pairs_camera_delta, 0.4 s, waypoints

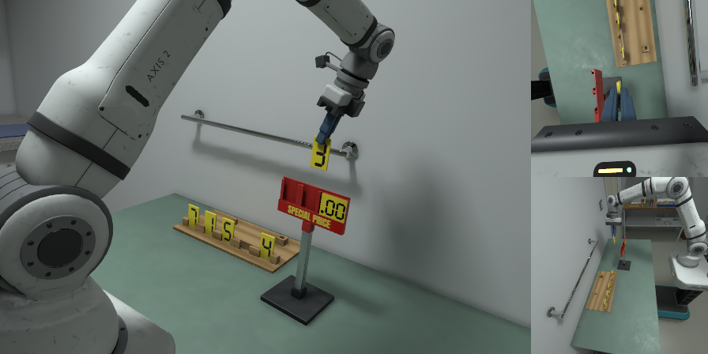R 130 -88 835, -35 81 47, 62 -18 77, 4. Base. Camera 540, 10 -95 -30

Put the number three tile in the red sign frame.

position x=-57 y=+10 z=-31 rotation rx=-0.1 ry=+0.8 rz=+0.3 grip=-4 | base forward=+0 left=+0 turn_left=+0.0
